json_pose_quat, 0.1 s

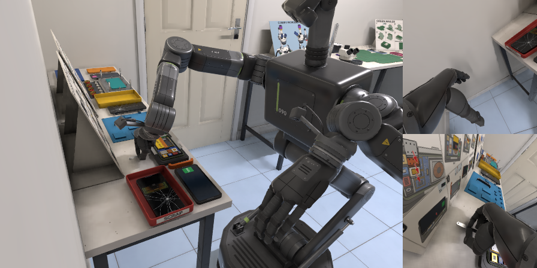R 564 -197 810, 14 -2 -99, -13 -99 0, 0, tips 18 35 106, 19 53 108, 6 44 70, -10 40 63, -21 40 57. L 453 302 939, 0 0 -100, -100 0 0, 96, tips 15 12 123, 21 -106 124, 4 -106 125, -13 -107 122, -28 -104 102. Base. Camera 815 553 1341, -47 -73 -49, -85 52 6
{"right": {"position": [0.564, -0.197, 0.810], "rotation": [0.007, 0.995, -0.066, 0.069], "gripper": 0.000, "thumb": [0.018, 0.035, 0.106], "index": [0.019, 0.053, 0.108], "middle": [0.006, 0.044, 0.070], "ring": [-0.010, 0.040, 0.063], "little": [-0.021, 0.040, 0.057]}, "left": {"position": [0.453, 0.302, 0.939], "rotation": [0.001, 0.707, -0.707, 0.000], "gripper": 0.096, "thumb": [0.015, 0.012, 0.123], "index": [0.021, -0.106, 0.124], "middle": [0.004, -0.106, 0.125], "ring": [-0.013, -0.107, 0.122], "little": [-0.028, -0.104, 0.102]}, "base": [0.000, 0.000, 0.000]}

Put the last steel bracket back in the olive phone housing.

{"right": {"position": [0.564, -0.198, 0.813], "rotation": [0.008, 0.995, -0.066, 0.069], "thumb": [0.018, 0.037, 0.106], "index": [0.019, 0.052, 0.107], "little": [-0.022, 0.040, 0.057]}, "left": {"rotation": [0.000, 0.707, -0.707, -0.001]}}
